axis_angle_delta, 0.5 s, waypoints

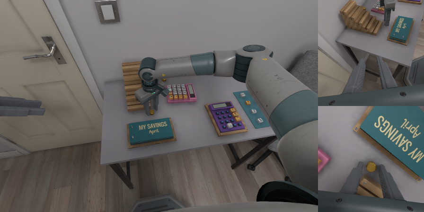R 581 -55 25, -1 0 -100, -50 87 0, 40. L 501 333 244, 35 -61 -71, -87 -50 0, 30. Base. Head -10 53. Camera 129 -11 658, 60 -11 -80, -17 -98 0

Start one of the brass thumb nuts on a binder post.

right position: 0.0 0.0 -1.0; rotation: 0.60 -0.76 0.26 0.2
left position: 0.0 0.0 0.0
